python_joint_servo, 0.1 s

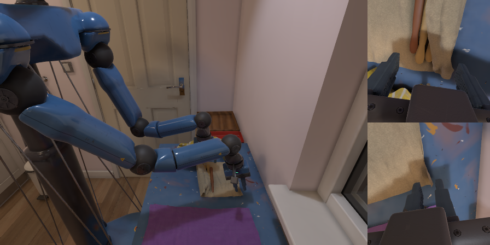R joints -19 36 57 -5 -81 -70, 666 -30 868, 24 0 -97, 97 0 24, 22. L joints -11 15 94 0 -107 -79, 526 132 877, 4 0 -100, -100 0 -4, 90. Torso joints 708. Base. Camera 494 -612 1504, -7 87 -48, 100 6 -5
right.servo_j([-0.336, 0.636, 0.998, -0.081, -1.407, -1.230])
right.gripper.move(0.022)
left.servo_j([-0.189, 0.268, 1.634, -0.007, -1.861, -1.380])
left.gripper.move(0.090)
torso.move(0.708)
base.move(0.000, 0.000, 0.000)

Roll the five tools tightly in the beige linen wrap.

right.servo_j([-0.337, 0.632, 1.004, -0.081, -1.408, -1.230])
left.servo_j([-0.197, 0.268, 1.634, -0.008, -1.868, -1.372])
